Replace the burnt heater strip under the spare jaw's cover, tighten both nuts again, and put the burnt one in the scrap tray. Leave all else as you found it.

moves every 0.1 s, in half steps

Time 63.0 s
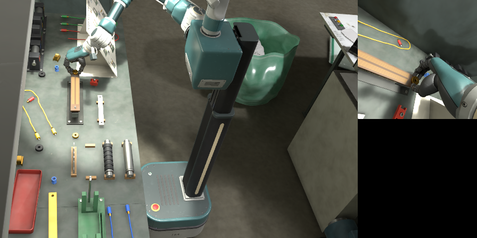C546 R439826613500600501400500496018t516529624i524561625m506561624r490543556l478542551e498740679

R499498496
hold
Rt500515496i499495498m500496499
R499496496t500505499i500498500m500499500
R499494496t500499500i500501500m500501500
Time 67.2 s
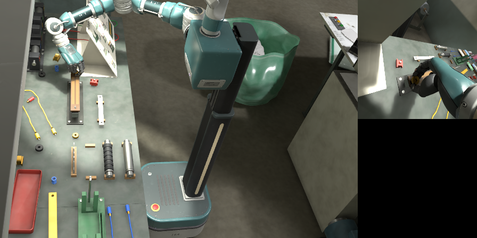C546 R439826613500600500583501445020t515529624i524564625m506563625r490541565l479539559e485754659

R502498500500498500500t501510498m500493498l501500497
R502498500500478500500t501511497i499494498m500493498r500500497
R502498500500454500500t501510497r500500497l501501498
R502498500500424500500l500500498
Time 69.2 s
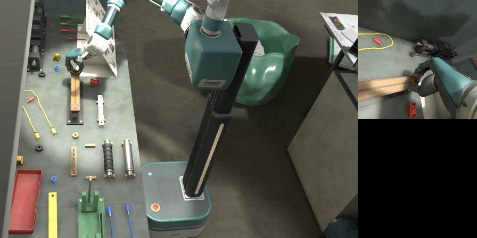C546 R439826612501600501407501536018t515528624i524561625m506561625r490543556l478542551e490738668

R503498495498392500500e567524587
R503496495498430502500
R502498498498470502500
R501498496t500515495i499496498m499494497
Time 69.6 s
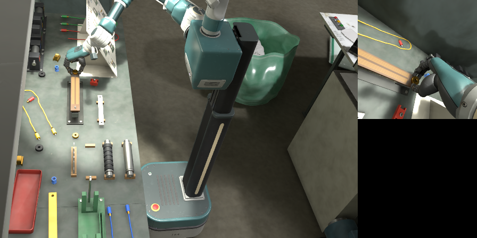C546 R439826612500600501400500495018t516528624i524561625m506561625r490543556l478542551e499740680

Rt500517495i499495498m499493497
Rt500518494
Rt500509498i499497500m500496499
R502496498t501500500i500500501m501500500
R502494498t500499500i500501500m501501500
Rt500499500i500502500m500502500
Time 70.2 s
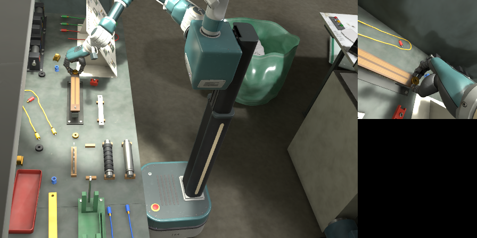C546 R439826612500600500400500495021t516526624i524562626m506562626r490543556l478542551e499740680

R502496498498512500500t500499500m500502500
R502496498498534500500t500498500i500503500m500503500
R502498498500562500500t500495500i500507500m500507500r500500503l501498502
R502498498502590500500t500495500r500499503l501497503
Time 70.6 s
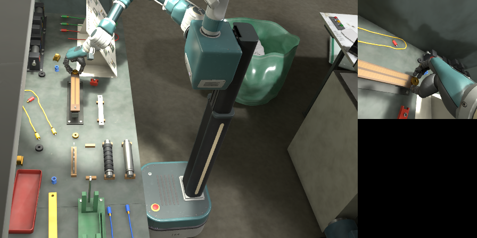C546 R439825612500600499400500510026t515524624i524565625m506565625r490543556l478542551e496741677

R502498498502606500500t500498500r500498507l500499504
R502500498500614500500t500501500i500502500r500499504l500499503
R502500500500614502500
R502500502502616502500r500500502l500500502e459524421
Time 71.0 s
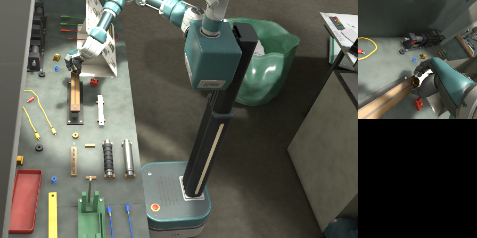C546 R439825612500600499440501580033t515522624i524571625m506571626r490541562l478539556e486746662

R504498499502614500500
R504500499502614498500r500500502l501500502e473512433
R504500499500614498500r500500502l501500502e475496435
R502498502502614500500r500500502e481488442
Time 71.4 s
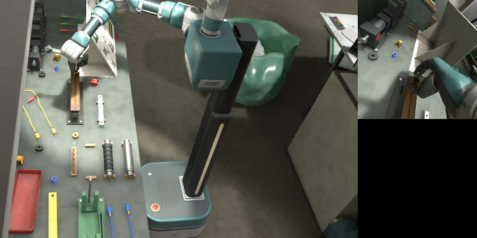C546 R439826612500600499516501599033t515523624i524571625m506571626r490541564l479539558e480748649

R502498500502614502500l500500502e486498454
R504498499500612502500r500499501l500500501
R504498499500612502500
R506502501500612500500
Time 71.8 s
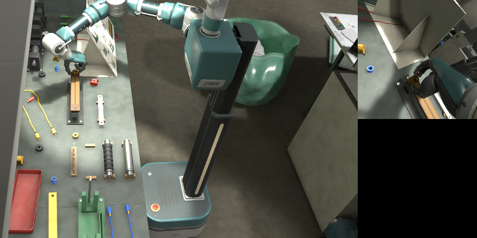C546 R439825612499600500582501557033t515523624i524571625m506571626r490540566l479539559e479750643

R504500499500614500500
R504500499500614500500
R504500499500612502500
R504502499500612502500
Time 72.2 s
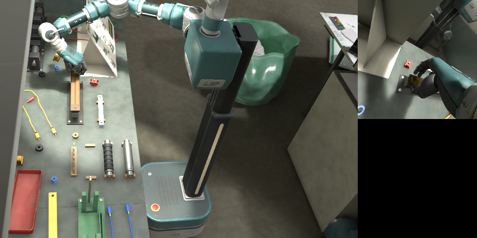C546 R439826612500600500598500481033t515523624i524571625m506571626r490540566l479539559e482754650

R506502499500590500500
R504500499500548500500
hold
hold
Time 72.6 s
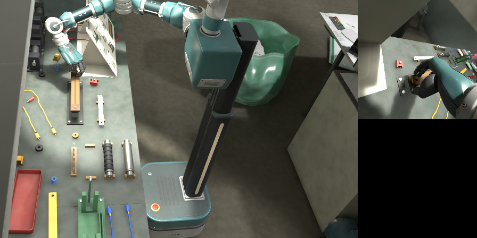C546 R439826613500600500582500443033t515523624i524571625m506571626r490540566l479539559e485755659

hold
Rt500503500i500497500m500497500
Rt500505500i500495500m500495500
R504500499t500505500i500495500m500495500
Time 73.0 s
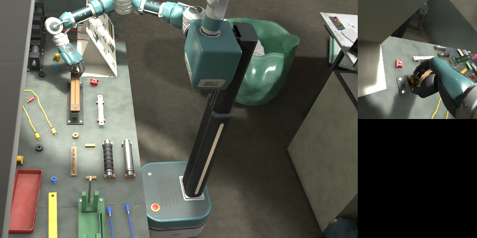C546 R439826613500600500583500444028t516525624i524568626m506568626r490540566l479539559e485755659

R504500497t499505500i500494500m500494500
Rt499504500i500494500m500494500
Rt500504500i500494500m500497500
Rt500504499i499498499m500498499
Rt501512496i499496498m500495497r500501498l500500498
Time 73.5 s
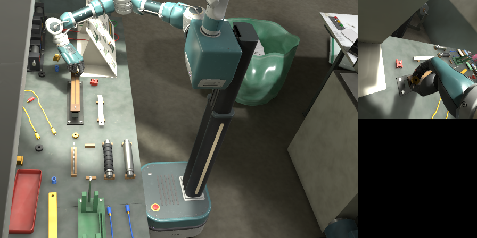C546 R440826612500600500583500444020t515528625i524563626m506564626r490540566l479539559e485755659

Rt502518494i498492497m500492496r500500497l501500497
Rt502518494m500491496r500500497
R504498497500496500500t502518494i498490497m500490496r500500497l501501497
R504498497500478500500r500500497
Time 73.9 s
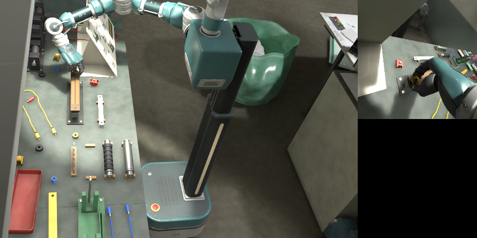C546 R439826613500600500584500446018t515530624i524563625m507563625r490540562l479540556e485755658

R504498499500454500500r500500497l500500498
R502496500500424500500r500500497l500500498e474494441
R502496500500402500500
R502496500500390500500r500501497l500501498
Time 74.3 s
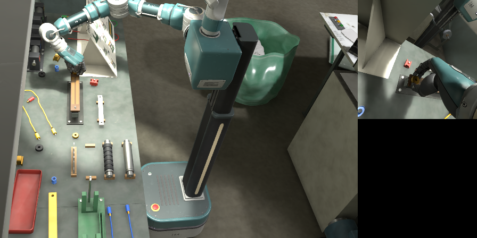C546 R439826612500600500599500489018t516530624i524563625m507563625r490540559l479540553e481754649

R500496500500386500500
R500496500502386500500
R500496500502386500500t500518495r499501499l500501499e493468481
R500496498500386500500
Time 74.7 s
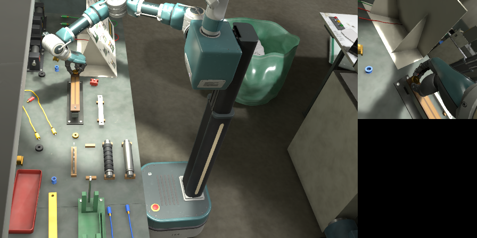C546 R440826612500600500570500571018t515530624i523563625m507563625r490541557l478541552e479750643

R500496498500386500500
R500496498500388500500r500501499
R500496498500388500500
R500496498500386500500
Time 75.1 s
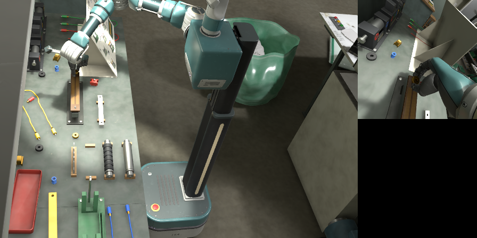C546 R440826612500600500498500600018t515530624i523562625m507563625r490542556l478542551e480743647

R500496498498386500500
R500496498498386500500
R500498498498386500500
R501498496500386500500e546494586
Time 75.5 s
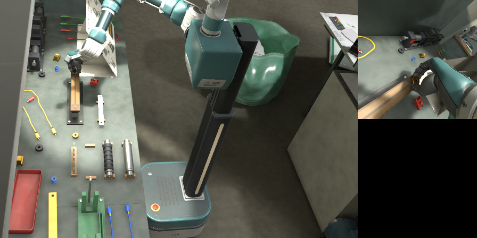C546 R439826612500600500434500575018t514529625i523562625m507562625r490542556l478542551e485737659

R501498496498386500500t503519494i499493498m499492497r500501500
R501498496498386500500e564516593
R501498496498394500500e567524589
R502498498498430502500
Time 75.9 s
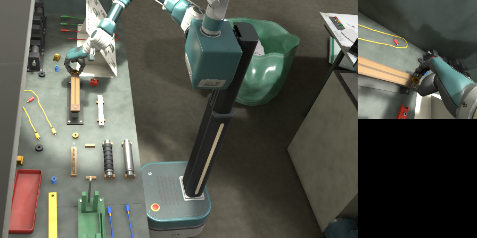C546 R440826612500600500400500500018t516529625i523562625m506562625r490543556l478542551e496739677

hold
Rt500519493i499492497
hold
hold
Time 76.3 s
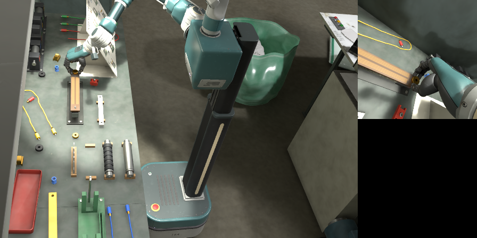C546 R440826612499600500400499494018t516529624i524562625m506562625r490543556l478542551e499740680

R501496496t500510498i500496499m500496499
R501494496t501500500i500500501m500499500
Rt501499500i500501500m500501500
R502496498500504498500t501499500i499502500m500502500
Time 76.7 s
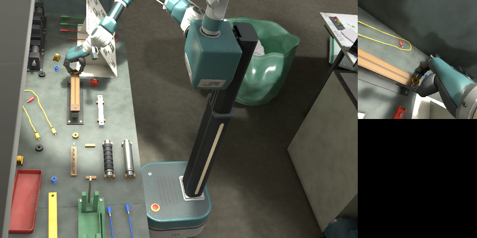C546 R439826612499600500400499494021t516526625i524562625m506563626r490543556l478542551e499740680

R502496498500522498500t501499500i500503500m500502500
R502496498500548500500t500498500i500504500m500503499
R502498498500578500500t500495500i500507500m500507500r500498503l500499501
R502498500500600500500t499496500r500497504l501497503
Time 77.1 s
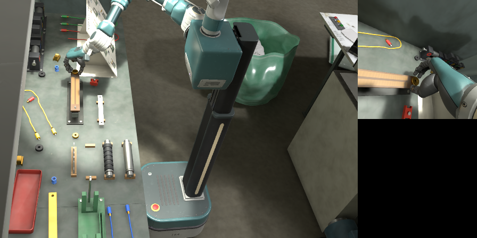C546 R439825612500600500403500524028t516524625i524567625m506567625r490542557l478541552e495742675

R502500500500612502500t499498500r500498506l501498505
R502500500502614502500t499500500r500499505
R502500500502614500500r500499503l500500502
R502498500500614500500t500501500m501500500r500500502l500500502
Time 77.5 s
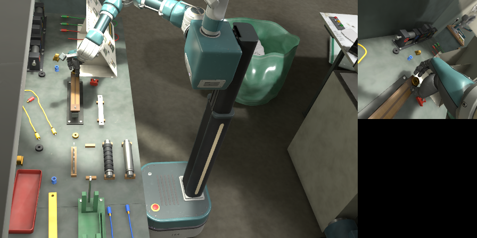C546 R439825612499600500448500585034t515522625i523571625m506571626r490540563l479539556e485746660

R504500499500614500500r500500502e471524434
R504500499500614500500l500500502e473494431
R504500499502614500500r500500502l500500502e475478431
R502496500502614500500e483486446
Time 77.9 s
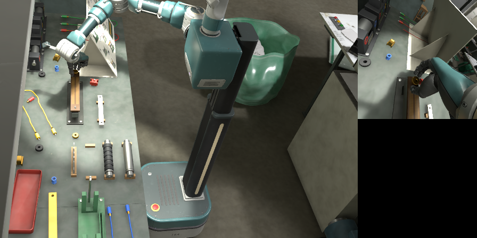C546 R439826612500600500535500594033t515523625i523571625m507571626r490540566l478539559e480747647

R504500499500614500500
R502498502500614502500
R504500501500612502500
R504500499500612500500
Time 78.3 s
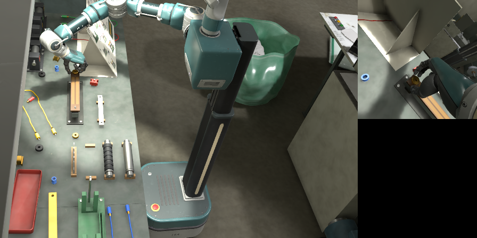C546 R439825613499600500592500540033t515523625i523571625m507571626r490540566l478539559e479751643

R506500499498612500500
R504502499500612502500
R504502499500612502500
R506502499500606502500
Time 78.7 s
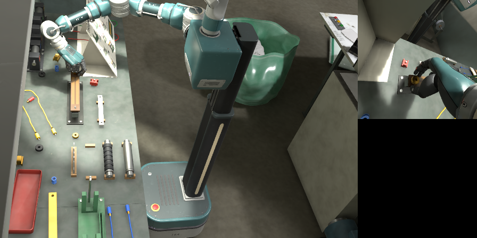C546 R439826612500600500593500463033t515523625i523571625m507571626r490540566l478539559e482755652

R506500499500570500500
R504498497
hold
R501498496500500502500
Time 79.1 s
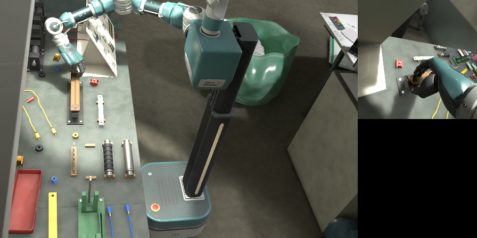C546 R439826612500600500583500444033t515523625i523571625m507571626r490540566l478539559e485755659

hold
R504498501
hold
Rt500506500i500495500m500494500
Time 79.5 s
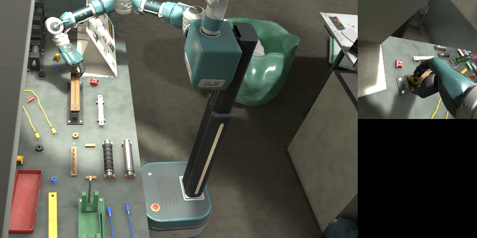C546 R440826613500600500583500444033t515523625i523571625m507571626r490540566l478539559e485755659

R502500500
Rt500506500i500495500m500494500
Rt500505500i500495500m500494500
Rt500500499i500495500m500499500
Rt500502499i500499500m500498499
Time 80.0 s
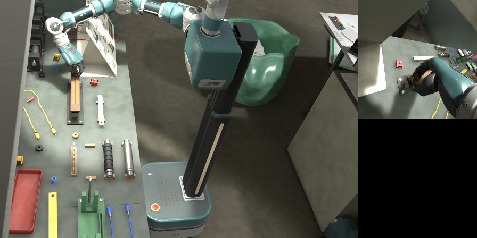C546 R440826613500600500583500444021t515528625i524564626m507565626r490540566l478539559e485755659

Rt501509498i500497499m499495498r500500499l501500499
Rt501516496i499494498m499492497r500500497l501500497
hold
Rm500492497r500500497l501500497
R504498497500488500500i499494498r500500497l501500498
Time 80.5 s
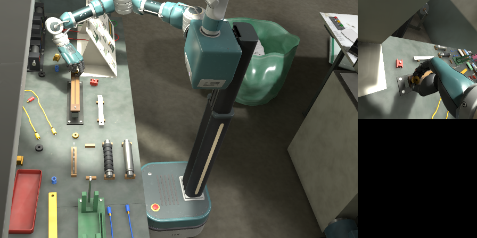C546 R439826613500600500583500444019t515530624i524563626m506564626r490540563l479539556e485755659

R502498498500466500500r500500497l500500498e485496468
R502498498500438500500r500500497l500500498
R502498500500412500500
R502496500500394500500r500501497l500501498
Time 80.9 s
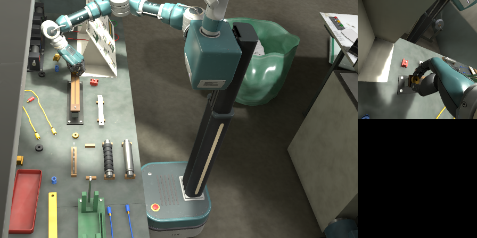C546 R439826613499600500598501480018t516530624i524563625m506564626r491540560l479539554e482754651

R502496500500386500500
R500496500500386500500
R500496500500386500500r499501499l500501499e490474475
R500496500502388500500
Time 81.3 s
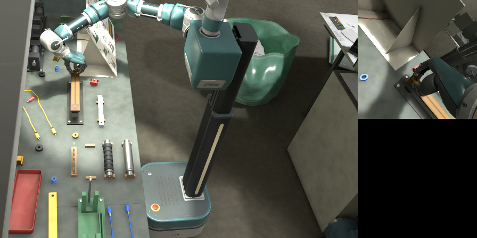C546 R439826613499600499583501556018t515530624i524563625m506564626r490541557l479540552e479751644

R500496498502388500500t501515495i499493498m500491496l500501499
R500498498500388500500t501517495i499492498m500490496r500501499l500501499
R500498500500386500500t501519494m500489495
R500496500500386500500r500501499
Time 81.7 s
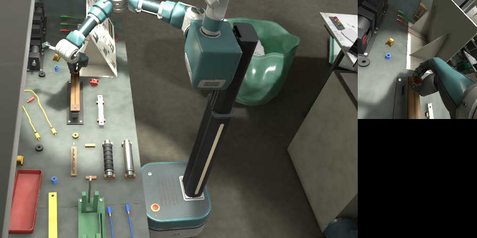C546 R439826612500600499518501598018t515530624i524562625m506563626r490542556l478542551e480745647

R500496498500386500500r500501499e517460546
R500498500500388500500m499490496
R500498500500388500500
R502498498498388500500e542492582
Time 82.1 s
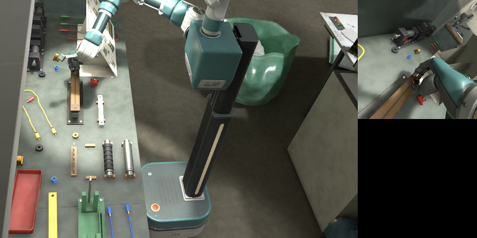C546 R439826612500600500442500582018t515529625i524562625m506562625r490543556l478542551e484738657

R502498498498386500500
R502498498498386500500e562510597
R502498498498386500500e567514593
R502498500498410500500e558522572
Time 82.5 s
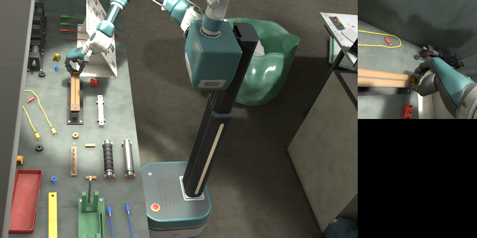C546 R440826612500600501401500516017t516530625i524562625m506562625r490543556l478542551e495739675

R500496500498452502500
R500498498
hold
hold
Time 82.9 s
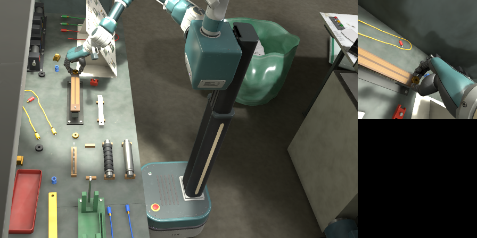C546 R440826612499600501400499494017t516530625i524562625m506562625r490543556l478542551e499740680

R500496498t499515496i499495498m500494498
R500494498t500505499i500498499m500498499
Rt500499500i500501500m500501500
R500496498498504498500t500499500i500501500
R500496498498522500500t500499500i500502501m500502500
